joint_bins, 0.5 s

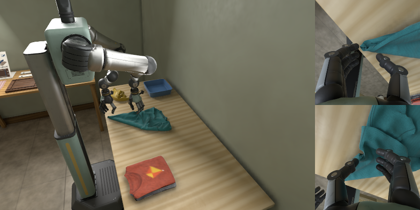R joints 73 -9 -120 82 -61 -14 -126, 367 92 73, 0 1 -100, 61 -79 0, 42, tips 0 -31 145, 23 29 147, 0 29 147, -23 29 147. L joints 58 28 -125 127 -64 -53 -34, 169 141 73, 1 0 -100, 77 -64 1, 42, tips 0 31 145, 23 -29 146, 0 -29 146, -23 -29 146. Torso joints 924. Base. Camera 131 -1022 897, 28 77 -57, 94 -34 0

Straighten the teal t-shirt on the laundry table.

135 149 145 153 112 122 182 87 128 128 128 128 128 128 128 128 128 128 128 128 149 148 139 148 114 146 154 88 128 129 128 128 127 128 128 127 128 128 127 128 128 128 128 128
